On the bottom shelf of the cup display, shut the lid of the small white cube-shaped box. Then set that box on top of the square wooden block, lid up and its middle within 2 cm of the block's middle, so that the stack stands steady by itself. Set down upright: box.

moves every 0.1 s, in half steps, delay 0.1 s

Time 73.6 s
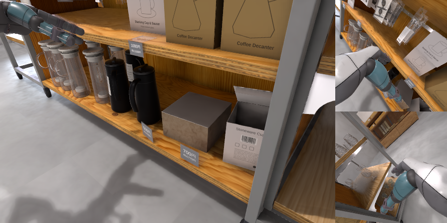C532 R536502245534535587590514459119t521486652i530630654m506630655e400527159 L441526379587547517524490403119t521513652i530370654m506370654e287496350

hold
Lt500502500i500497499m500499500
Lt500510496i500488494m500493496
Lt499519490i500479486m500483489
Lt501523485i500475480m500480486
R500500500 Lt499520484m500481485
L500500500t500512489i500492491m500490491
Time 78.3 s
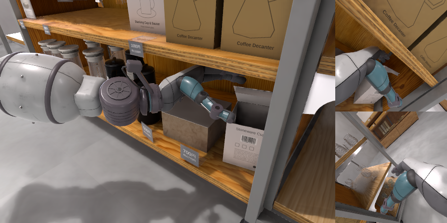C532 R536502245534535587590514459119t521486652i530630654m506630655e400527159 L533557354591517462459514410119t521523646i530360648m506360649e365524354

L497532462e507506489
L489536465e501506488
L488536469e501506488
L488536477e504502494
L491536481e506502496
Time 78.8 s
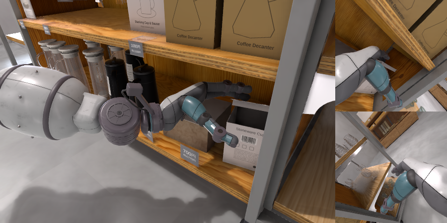C532 R536502245534535587590514459119t521486652i530630654m506630655e400527159 L531565345591517462459514410119t521523646i530360648m506360649e366526352

L493534486e508502497
L495530490e508502497
L498522496e508500499
L500514498e508500499
L500508500e504500500
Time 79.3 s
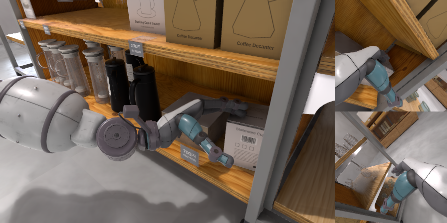C532 R536502245534535587590514459119t521486652i530630654m506630655e400527159 L530573342591517461459514410119t521523646i530360648m506360649e368526351

Le502500500
L500500500
hold
L500498500
L500490500
L498480502
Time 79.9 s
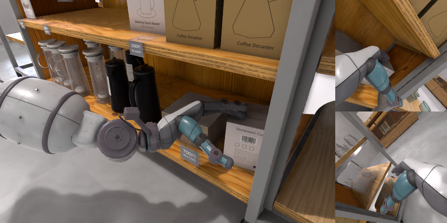C532 R536502245534535587590514459119t521486652i530630654m506630655e400527159 L530573342591517461459514410119t521523646i530360648m506360649e368526351

L495476516
L492480533498500500500
L490488551498502502500
L486496559
L489500565498502504500
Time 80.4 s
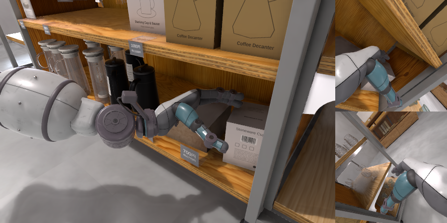C532 R536502245534535587590514459119t521486652i530630654m506630655e400527159 L528569353590518460458513410119t521523646i530360648m506360649e365523357

L493506563e499478544
L498510560498502506500e507476544
L502518558499502508500
L510522555497504508500
L516530551497504510500
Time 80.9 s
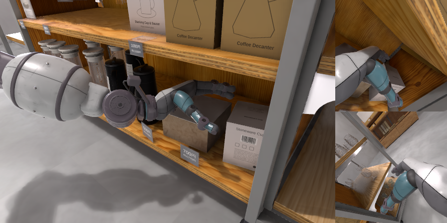C532 R536502245534535587590514459119t521486652i530630654m506630655e400527159 L528572367588522458455509411119t521523646i530360648m506360649e367517367

L527530538497504510500
L532532520497504510500
L534528501497504510500
L531524488497502508500
L523516482
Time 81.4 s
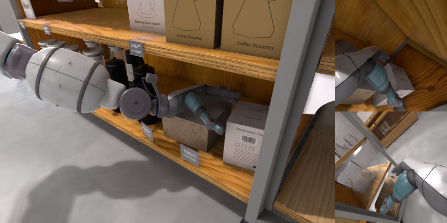C532 R536502245534535587590514459119t521486652i530630654m506630655e400527159 L536580371585527454452502412119t521523646i530360648m506360649e378515369

L515510489498500502500
hold
hold
hold
L504502500
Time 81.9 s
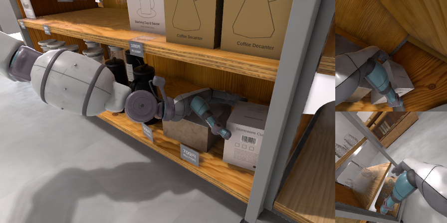C532 R536502245534535587590514459119t521486652i530630654m506630655e400527159 L538581369584528454452501412119t521523646i530360648m506360649e380516368

L508504501
hold
hold
hold
Lt500496502i500506503m500504502
Lt500495503i500507504m500506503
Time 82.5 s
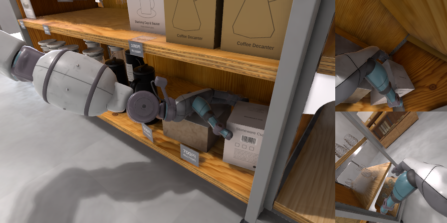C532 R536502245534535587590514459119t521486652i530630654m506630655e400527159 L539582369584528454452501412119t521523647i530362649m506361650e381516368

Li500506504m500506503
Lt500496502i500506503m500505503
Lt500496502i500507503m500505503
Li500502501m500505502
Lt500497502m500505501
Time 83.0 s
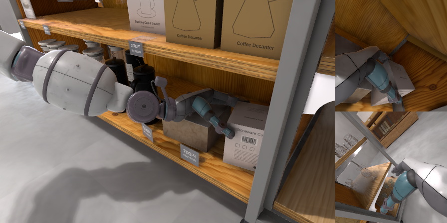C532 R536502245534535587590514459119t521486652i530630654m506630655e400527159 L539582369584528454452501412119t521516651i530370654m506370654e381516368

Lt501497502m500505500
Lt501501499m500505500
Lm500505500
Lm500505500
Lm500505500
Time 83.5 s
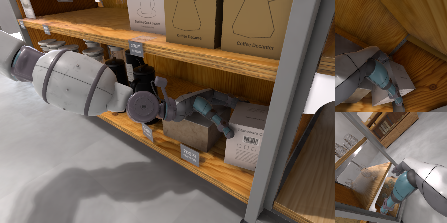C532 R536502245534535587590514459119t521486652i530630654m506630655e400527159 L539582369584528454452501412119t522519649i530369653m506378654e381516368

Lt500498501m500505500
Lt500488505i500504501m500501500
Lt500479507i500510503m500504500
Lt500471507i500515504m500507500
L498498498t500470506i500517504m500509500
L490490499
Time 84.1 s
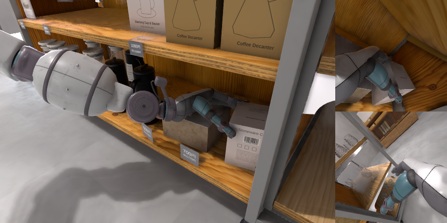C532 R536502245534535587590514459119t521486652i530630654m506630655e400527159 L538581369584528454452501412116t521514652i530373654m506381655e381516368

L484484495
L479482493i500514503
L483484493
L488488495e480504497
L494492496500500500500e488502501
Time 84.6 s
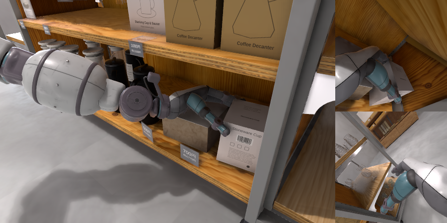C532 R536502245534535587590514459119t521486652i530630654m506630655e400527159 L534578368584528454452501412116t519514651i530374655m506382654e374518366

L496496498t504471506i499513503e494500502
hold
hold
hold
L491486491500502498500
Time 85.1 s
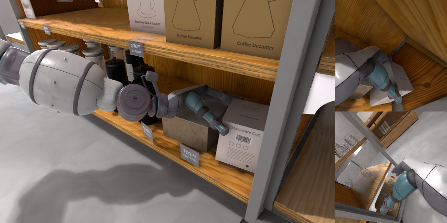C532 R536502245534535587590514459119t521486652i530630654m506630655e400527159 L534578368584528454452501412115t520514652i530375655m506382654e373518367

L481474481500504498500
L472466474498504500500
L470464470498506500500
L469462464498506498500
L467464464500506498500t504472506i499512503
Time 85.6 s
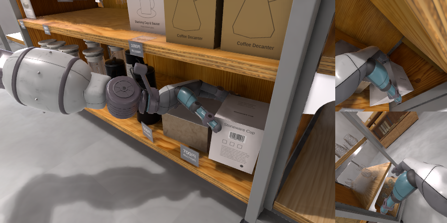C532 R536502245534535587590514459119t521486652i530630654m506630655e400527159 L527570362582528450448500414115t520514652i530375655m506382654e362520364

L467468460498506498500
L469468462
L467472460496502498500
L467472464496498496500
L468472472496492496500
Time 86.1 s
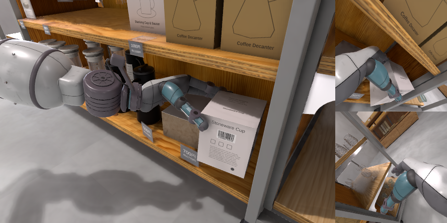C532 R536502245534535587590514459119t521486652i530630654m506630655e400527159 L517562351582526449448499415115t522513652i529374655m505382654e353516369

L469470484496484496500
L474472504496476494500
L477478516496468494500
L482482529496464496500
L485486537498462498500t501474505m500507501
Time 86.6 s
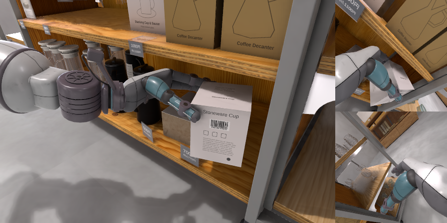C532 R536502245534535587590514459119t521486652i530630654m506630655e400527159 L511556356593522471471497404115t522513652i529374655m505381654e346518365

L489490545500462498500
L490494549500462498500
L490496555500462498500
L490500557500462498500
L490502559500462498500
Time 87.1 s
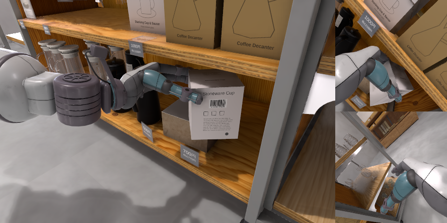C532 R536502245534535587590514459119t521486652i530630654m506630655e400527159 L509555369598521500501497400114t521513652i529374655m505381655e347524354

L492502561500464498500e527520462
L492502559500466500500e530516470
L492502559500468500500e532514472
L492500555500470500500e532514472
L494496551500472498500e532512476
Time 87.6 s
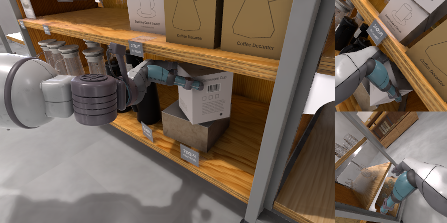C532 R536502245534535587590514459119t521486652i530630654m506630655e400527159 L506555387593521530532497405114t521512652i529374655m505381655e353528346

L495498538500478500500
L496502524500486500500
L499506512t501476505i500513503m501508501
L498510502
L500506500500498500500
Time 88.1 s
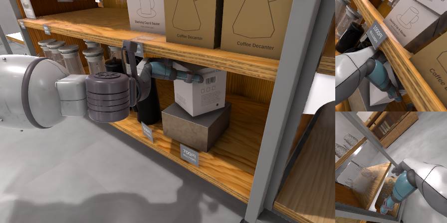C532 R536502245534535587590514459119t521486652i530630654m506630655e400527159 L505556392590521538539497408114t521512652i529375655m506381655e357529343

hold
hold
hold
L498502496502500502500
L498506494502500506500
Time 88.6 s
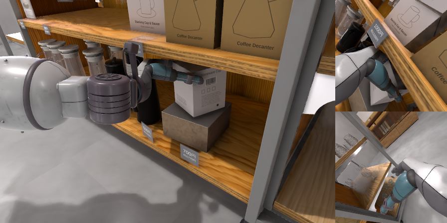C532 R536502245534535587590514459119t521486652i530630654m506630655e400527159 L505557391590522539540498408114t521512652i529375655m506380655e358529342

L498510494502500504500
L500508498t501477505m500510500
hold
L500502500
hold
hold
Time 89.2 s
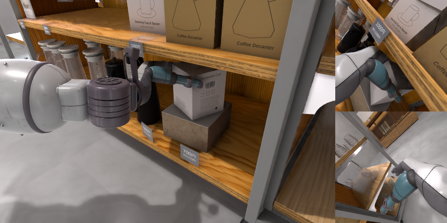C532 R536502245534535587590514459119t521486652i530630654m506630655e400527159 L505558391589523539540499408115t521513652i529375655m506381655e358529342

Lt501485504i500508502m500506500
Lt500497501i500502500m500501500
Lt500501500i500499500m500499500
hold
Li500499500m500499500
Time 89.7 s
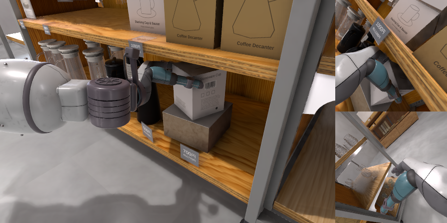C532 R536502245534535587590514459119t521486652i530630654m506630655e400527159 L505559391589523539540499408119t521516651i530373655m506379655e358529342

Lt500499500i499500500m500499500
Lt500502499i500498499m500496500
Lt500505497i500491496m500490499
Lt500508495i500488494m500485496
Lt500508495i500483489m500486494
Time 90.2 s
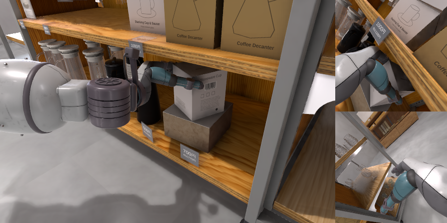C532 R536502245534535587590514459119t521486652i530630654m506630655e400527159 L505559391589523539540499408119t521523647i530366652m506366653e358529342

Lt500503498i500489493
Lt503500500i500498497
L496500498i500502501
L479500491
L461500483500500502500t498500500
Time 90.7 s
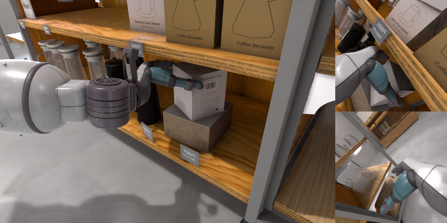C532 R536502245534535587590514459119t521486652i530630654m506630655e400527159 L503559390589523539540499408119t524524646i530360647m506360649e356529341

L450500476
L446500470498502502500e444494498
L441498460496506506500e430488505
L434496451495512512500
L423496439493518521500
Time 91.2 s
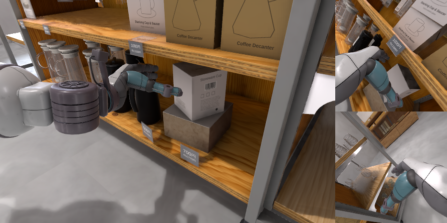C532 R536502245534535587590514459119t521486652i530630654m506630655e400527159 L488558381589529535536499407119t522524646i530360647m506360649e339527341

L419496436492522525500
L421496440492524525500e406456535
L432496447494522523500e423454540
L447498458497518520500e444462534
L464498469499512514500e464472523
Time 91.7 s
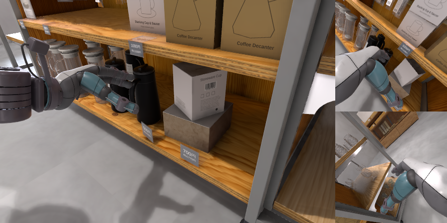C532 R536502245534535587590514459119t521486652i530630654m506630655e400527159 L468558365585550515518500402119t522524646i530360647m506360649e318517349

L477500482499508508500e479482516
L487500491498504504500
hold
L500500500
hold
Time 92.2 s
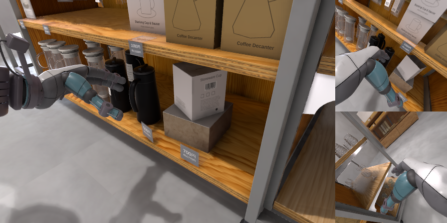C532 R536502245534535587590514459119t521486652i530630654m506630655e400527159 L466558363584553513515500401119t522524646i530360647m506360649e315514351

hold
hold
hold
hold
hold
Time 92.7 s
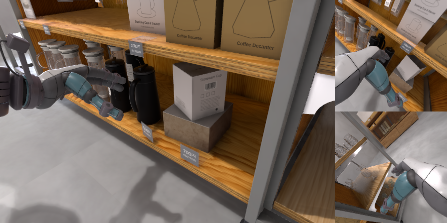C532 R536502245534535587590514459119t521486652i530630654m506630655e400527159 L466558363584553513515500401119t522524646i530360647m506360649e315514351

hold
hold
hold
hold
hold
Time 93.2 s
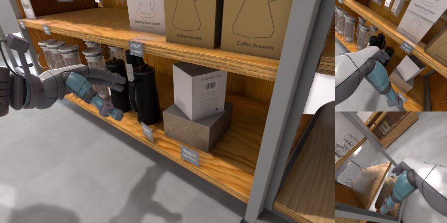C532 R536502245534535587590514459119t521486652i530630654m506630655e400527159 L466558363584553513515500401119t522524646i530360647m506360649e315514351

done
